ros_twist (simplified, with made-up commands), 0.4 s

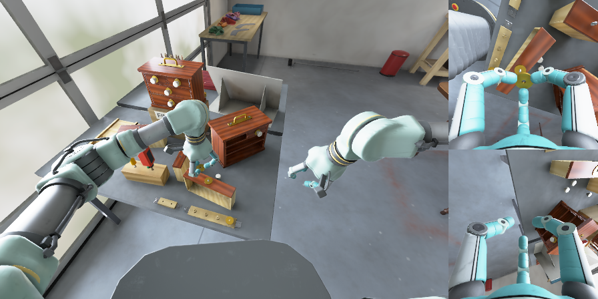R 403 -272 1049, 29 15 -95, 82 47 32, 37, tips 0 -26 146, 22 13 146, -23 13 146. L 507 45 980, 0 0 -100, 80 60 0, 25, tips 0 22 133, 17 -10 133, -17 -10 132. Base. Head -4 47. Camera 103 -15 1510, 68 -4 -73, -7 -100 -1

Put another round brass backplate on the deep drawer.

right_twist: {linear: {x: 0.002, y: 0.003, z: 0.000}, angular: {x: -0.01, y: 0.00, z: 0.00}}
right_gripper: {position: 0.037}
right_thumb: {thumb_x: 0.000, thumb_y: 0.000, thumb_z: 0.000}
right_index: {index_x: 0.000, index_y: 0.000, index_z: 0.000}
right_middle: {middle_x: 0.000, middle_y: 0.000, middle_z: 0.000}
left_twist: {linear: {x: 0.002, y: 0.002, z: -0.001}, angular: {x: 0.00, y: 0.00, z: 0.00}}
left_gripper: {position: 0.010}
left_thumb: {thumb_x: 0.000, thumb_y: 0.000, thumb_z: 0.000}
left_index: {index_x: 0.000, index_y: 0.000, index_z: 0.000}
left_middle: {middle_x: 0.000, middle_y: 0.000, middle_z: 0.000}
cmd_vel: {linear: {x: 0.101, y: 0.235}, angular: {z: -0.272}}
head: {pan: 0.00, tilt: 0.00}
